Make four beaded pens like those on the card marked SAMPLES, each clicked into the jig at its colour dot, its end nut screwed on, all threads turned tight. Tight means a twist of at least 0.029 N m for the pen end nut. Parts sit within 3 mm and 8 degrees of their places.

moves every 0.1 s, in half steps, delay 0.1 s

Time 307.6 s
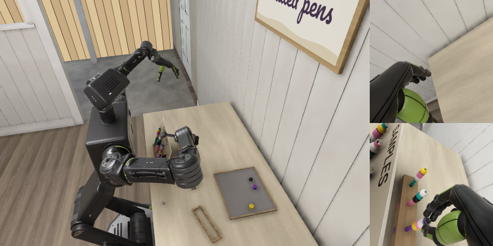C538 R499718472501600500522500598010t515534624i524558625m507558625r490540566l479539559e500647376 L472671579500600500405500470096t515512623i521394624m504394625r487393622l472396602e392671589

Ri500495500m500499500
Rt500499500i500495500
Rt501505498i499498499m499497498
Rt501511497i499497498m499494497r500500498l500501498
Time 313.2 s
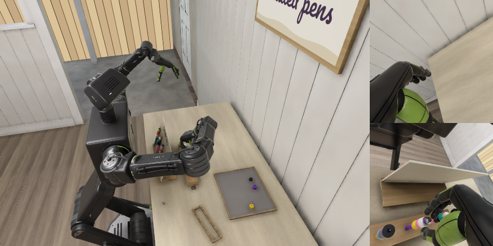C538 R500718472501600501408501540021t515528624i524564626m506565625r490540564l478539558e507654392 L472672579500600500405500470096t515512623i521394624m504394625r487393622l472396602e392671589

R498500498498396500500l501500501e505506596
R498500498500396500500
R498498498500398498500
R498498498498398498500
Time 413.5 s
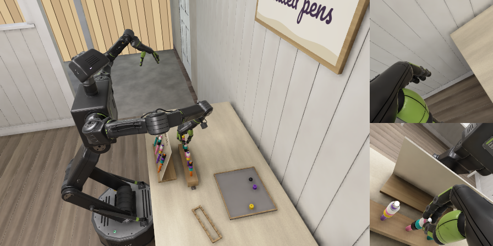C538 R496719489501600500400501500004t515537624i524555625m506555625r490542556l478541551e469654444 L436671635500600500404500471096t515512623i521394624m504394625r487393622l472396602e357671647

R497496494500608500500
R498498496500608498500
R496498496502608498500e447500405
R496498496502608498500e441506408
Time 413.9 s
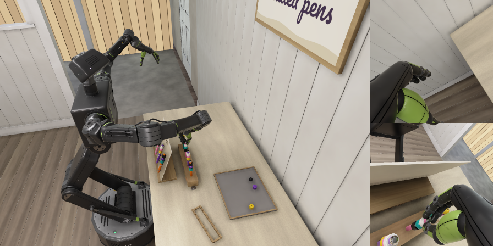C538 R497719489500600500431501572004t515537624i524555625m506555625r490542556l478541551e462653426 L436671635500600500404500471096t515512623i521394624m504394625r487393622l472396602e357671647

R498496496502606498500
R498496498502602498500
R496498500502594498500e454466467
R494496503502582498500e464460484
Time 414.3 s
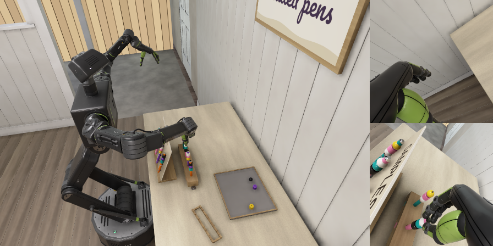C538 R497719488500600500504500600004t515537624i524555625m506555625r490542556l478541551e451650411 L436671635500600500404500471096t515512623i521394624m504394625r487393622l472396602e357671647

R494496501502562500500
R496496500502532500500
hold
Rt502507498i498494498r500501499
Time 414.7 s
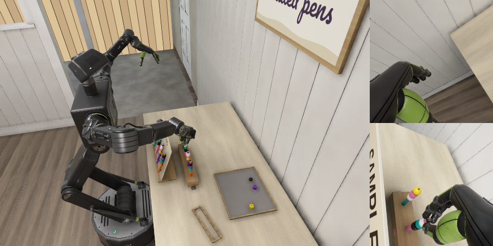C538 R496719489501600501547499588004t515537624i524555625m506555625r490542556l478541551e445642409 L436671635500600500404500471096t515512623i521394624m504394625r487393622l472396602e357671647

hold
Rt501504499i499496499m500498500
R498494498t500501500i500499500m500499500r500499500
R498492498498488500500t500498500i500502500m500502500
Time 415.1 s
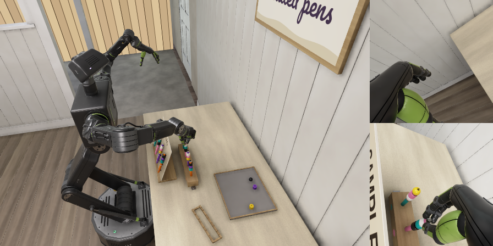C538 R496719489501600501547499588004t515537624i524556626m506555625r490543556l478541551e445642410 L436671635500600500404500471096t515512623i521394624m504394625r487393622l472396602e357671647

R500494498498462500500t500497500i500504500m500504500
R500496498500436500500t500493500i500509500m500509500r500500502l500499501e524576485
R500500498502418500500t500493500i500508500m500508500r500499504l500499503e536586498
R500500496500410500500t500496500i500505500r500499507
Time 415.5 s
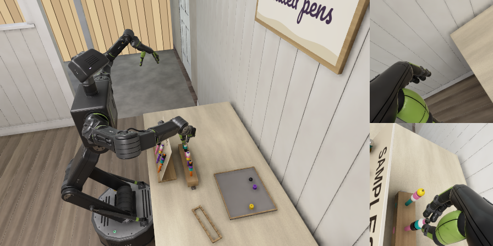C538 R496718489501600500523500597012t515533624i524560626m506559625r490542556l478541551e448651408 L436671636500600500404500471096t515512623i521394624m504394625r487393622l472396602e357671647

R500500498500402500500r500499506l501499506
R500498500500396498500l500500504
R498498502500394498500r500500502l500500503
R498498502500392500500r500500502l500500502
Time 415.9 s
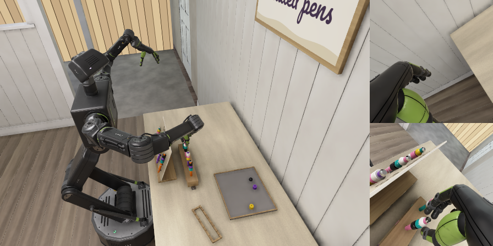C538 R496718488502600501453500588021t515529624i524565626m506565625r490541563l478540557e458660416 L436671635500600500404500471096t515512623i521394624m504394625r487393622l472396602e357671647

R498500500500392500500r500500502e547496591
R498500498498392498500
R498498498498392496500l501500501
R500498498498392498500e520490574
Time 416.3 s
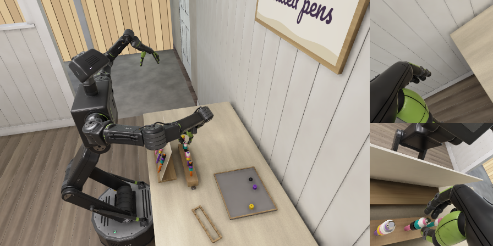C538 R496718489501600502404501527021t515529624i524565626m506565625r490541565l478540558e468661435 L436672635500600500404500471096t515512623i521394624m504394625r487393622l472396602e357671647

R500498498498392498500e512470569
R500498498498394496500l500499501e503456558
R498498498498394496500e495448547
R498498496498392498500
